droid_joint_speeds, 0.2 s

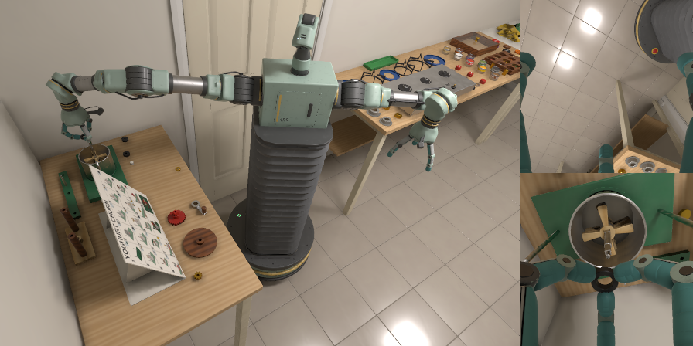R joints 130 61 97 47 20 89 66, 135 -825 212, 0 0 -100, 97 -22 0, 21, tips 0 -20 132, 16 8 132, -16 9 131. L joints 134 97 -102 133 -137 156 -115, 241 440 287, 1 0 -100, 0 -100 0, 142, tips 0 82 147, 71 -41 147, -71 -41 147. Torso joints 431. Base. Camera 1122 -224 1113, -68 7 -73, 3 100 7

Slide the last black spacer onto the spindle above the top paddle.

[0.01, -0.01, -0.01, 0.03, 0.01, -0.01, -0.01, 0.96, 0.000, 0.000, 0.000, 0.000, 0.000, 0.000, 0.000, 0.000, 0.000, 0.00, 0.00, 0.00, 0.00, 0.00, 0.00, 0.00, 0.00, 0.000, 0.000, 0.000, 0.000, 0.000, 0.000, 0.000, 0.000, 0.000, 0.000, 0.000, 0.000, 0.00]
